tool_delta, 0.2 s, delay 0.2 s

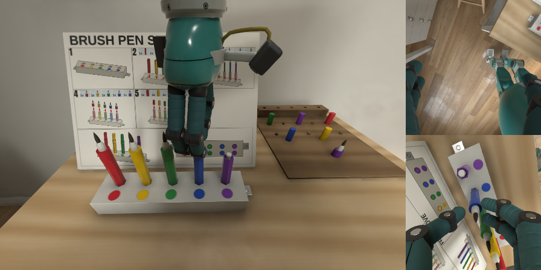R -7 141 179, 1 100 -1, -30 0 -96, 20, tips 0 -19 146, 12 18 146, -12 18 146. L -410 -140 -45, 0 100 0, 91 -1 41, 126, tips 0 75 145, 12 -74 147, -12 -74 147. Base. Head -24 37. Camera 278, 0 60 80, 100 0 0

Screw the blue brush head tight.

R499502502500500397500t500500500i500500500m500500500 L500500500 B500500500
